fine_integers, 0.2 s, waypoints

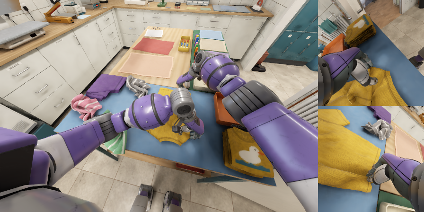R 603 -39 25, -5 -26 -97, 20 95 -26, 0, tips 15 43 124, 22 52 126, 4 46 125, -13 47 121. L 331 -70 26, -1 21 -98, -4 98 21, 40, tips 15 -19 124, 21 -74 125, 4 -74 125, -13 -75 122. Base. Camera 121 16 501, 58 13 -80, 21 -98 0
60286,-3917,2534,-3179,-30749,4074,0,1461,4289,12424,2244,5215,12622,412,4628,12548,-1297,4674,12122,33084,-7037,2602,579,-31200,-3337,4002,1527,-1931,12413,2106,-7435,12527,408,-7430,12508,-1293,-7530,12192,0,0,0

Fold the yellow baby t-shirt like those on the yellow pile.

60282,-3912,2531,-3180,-30748,4080,0,1684,6070,11683,1993,3960,12124,465,4133,12285,-1293,4658,12113,33121,-6009,2735,582,-31189,-3347,4001,1537,-1906,12414,2102,-7470,12524,411,-7436,12504,-1290,-7536,12188,3,-5,-1
